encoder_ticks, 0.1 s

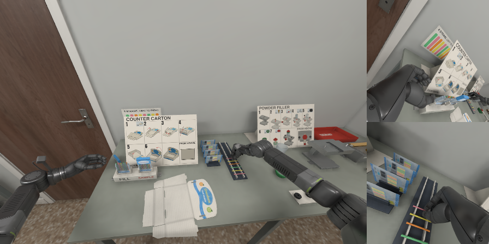R joints 34 57 -37 82 57 -47 28, 546 -413 843, 5 20 -98, 99 -17 2, 0, tips 15 39 125, 16 54 126, 6 43 74, -10 40 66, -21 39 59. L joints 39 39 -18 47 120 -70 -2, 566 316 931, -7 -98 -18, -99 5 14, 30, tips 15 -24 125, 21 -69 126, 4 -69 125, -12 -70 122, -27 -72 109. Torso joints 326. Base. Camera 90 -16 1439, 83 -15 -54, -18 -98 0
2434,2699,1623,2977,2700,1514,2366,0,15,39,125,16,54,126,6,43,74,-10,40,66,-21,39,59,2489,2494,1843,2584,3415,1246,2029,30,15,-24,125,21,-69,126,4,-69,125,-12,-70,122,-27,-72,109,326,0,0,2048

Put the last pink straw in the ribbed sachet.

2434,2700,1623,2977,2700,1514,2366,0,16,44,123,17,48,125,6,43,71,-10,40,63,-21,39,57,2489,2494,1843,2584,3415,1246,2029,29,15,-25,125,21,-69,126,4,-69,125,-12,-70,122,-27,-71,109,326,0,0,2048
